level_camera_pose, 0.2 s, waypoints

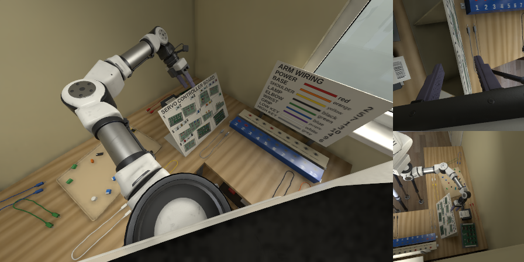R -39 404 564, 51 85 -14, 64 -49 -59, 50. Base. Head -15 55. Camera 689, 0 82 57, 100 0 0
R490601391551585486564451441050 B500500500 E500500

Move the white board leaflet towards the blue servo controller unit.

R493605390551585486564451441050
